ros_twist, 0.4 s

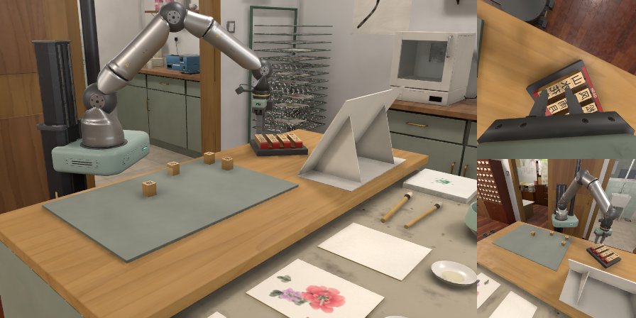R 577 215 85, 0 0 -100, 3 100 0, 35. Base. Camera 835 -1341 468, -21 93 -30, 98 22 1

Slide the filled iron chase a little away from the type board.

twist: {linear: {x: -0.105, y: 0.004, z: -0.017}, angular: {x: 0.00, y: 0.00, z: 0.84}}
gripper: {position: 0.035}
cmd_vel: {linear: {x: 0.000, y: 0.000}, angular: {z: 0.000}}
